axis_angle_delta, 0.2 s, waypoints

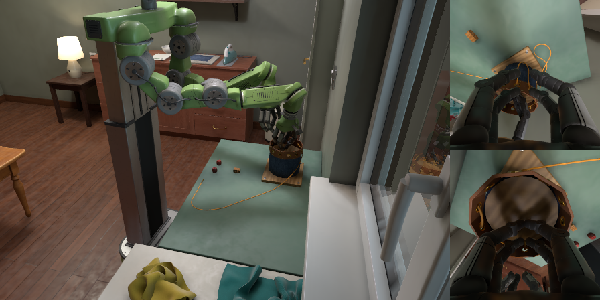R 604 47 939, -13 13 -98, -68 -74 -1, 0, tips 18 -7 146, 18 6 146, -18 8 146, -18 -9 146. L 536 125 971, 20 -20 -96, 49 87 -8, 14, tips 19 15 147, 18 -15 147, -18 -16 146, -18 15 147. Base. Camera 818 -1249 1638, -30 82 -49, 94 35 0

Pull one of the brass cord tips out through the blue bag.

right position: -0.1 -0.5 0.6; rotation: -0.49 -0.61 -0.62 7.2; gripper: 0.0; thumb: 0.0 0.1 0.0; index: 0.0 -0.3 -0.1; middle: 0.0 -0.4 -0.1; ring: 0.0 0.4 -0.1
left position: 0.9 1.6 1.2; rotation: -0.37 0.24 0.90 15.2; gripper: 1.4; thumb: 0.0 0.0 0.0; index: 0.0 0.0 0.0; middle: 0.0 0.0 0.0; ring: 0.0 -0.1 0.0
base: 0.0 0.0 0.0
